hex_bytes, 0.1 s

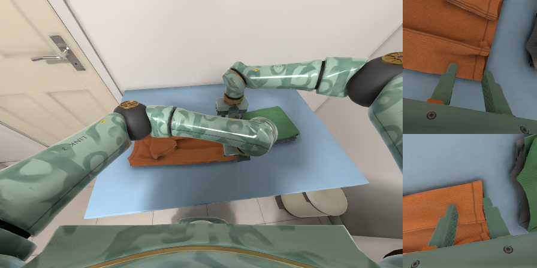R 114 455 365, 1 100 -4, 100 -1 9, 36. L 121 459 227, -2 96 28, 100 -1 9, 36. Base. Head 0 56. Camera 507, 0 83 56, 100 0 0

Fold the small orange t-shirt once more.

8057FF823800800800ABC7FE801825800800800AC8800800800800800
